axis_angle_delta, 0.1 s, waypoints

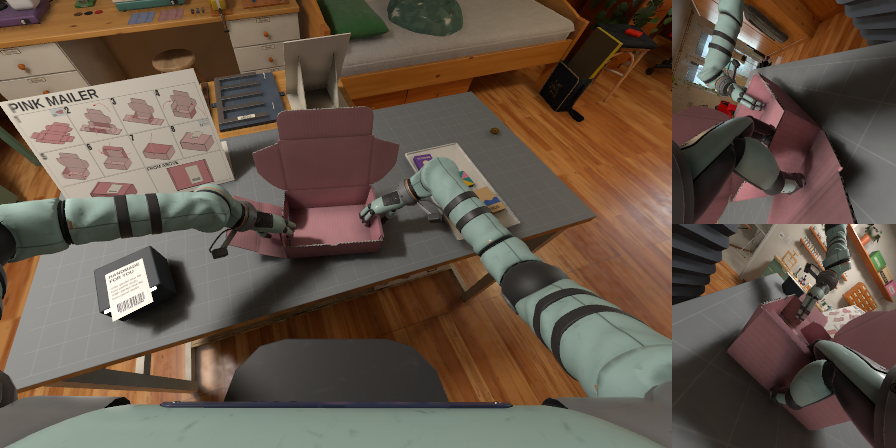R 476 -102 19, -1 16 -99, -7 98 16, 12, tips 12 30 104, 16 54 104, 4 55 103. L 428 144 42, 26 2 -96, -11 99 -1, 35, tips 12 -15 104, 18 -63 105, 3 -63 105. Base. Head 0 55. Camera 81 0 626, 55 0 -84, 0 -100 0

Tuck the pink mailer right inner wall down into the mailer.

right position: -0.2 0.2 -0.8; rotation: -0.76 0.60 0.23 0.1; gripper: 0.0; thumb: 0.2 0.9 -0.3; index: 0.1 -0.7 -0.1; middle: 0.0 -0.2 -0.1
left position: -0.8 -0.1 -0.1; rotation: -0.13 0.98 0.12 0.3; gripper: 3.5; thumb: -0.1 0.0 0.0; index: 0.0 0.0 0.0; middle: 0.0 0.1 0.0
base: 0.0 -0.1 0.0
head: -0.4 -0.1
